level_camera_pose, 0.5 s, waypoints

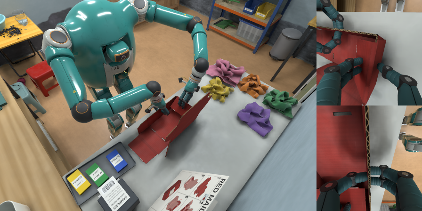R 33 816 590, 20 96 18, -72 2 69, 0, tips 0 -10 127, 12 5 129, -12 5 129. L 157 791 622, -28 90 -33, 57 43 70, 31, tips 0 25 146, 12 -21 146, -12 -24 146. Base. Camera 1633, 1 79 61, 100 -2 0
R508704397520596518428502569000t500500500i500500500m500500500 L539698405472590467557543570031t500500500i500500500m500500500 B500500500

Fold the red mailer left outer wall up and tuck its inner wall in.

R508707398518597519428500569000t500517489i500486492m500485491 L539702404517598513577479560029i500502501m500500501
